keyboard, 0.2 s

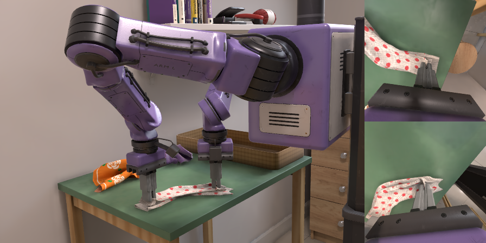R 78 377 988, 0 100 0, 100 0 -6, 2. L -105 377 919, 1 100 0, -69 1 -72, 4. Base. Camera 1185, -1 20 98, 100 5 0

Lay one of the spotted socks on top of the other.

R> f1 x2 L> f1 x1
